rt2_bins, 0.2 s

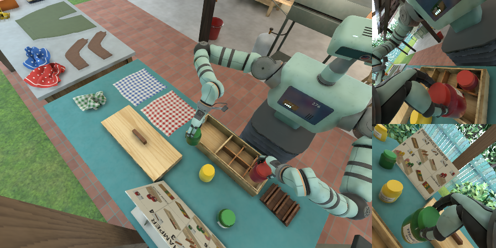R 479 -289 968, 5 1 -100, 99 9 5, 48, tips 13 10 105, 17 70 105, 3 71 105. L 414 35 969, 0 0 -100, 53 85 0, 48, tips 12 -9 105, 17 -69 105, 3 -70 106. Base. Camera 843 -75 1646, -44 -33 -83, -68 73 7

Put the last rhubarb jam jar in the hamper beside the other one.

0 128 128 128 128 128 128 149 128 128 128 128 128 128 128 128 128 126 130 123 128 128 128 150 128 128 128 128 128 128 128 128 128 128 128 128
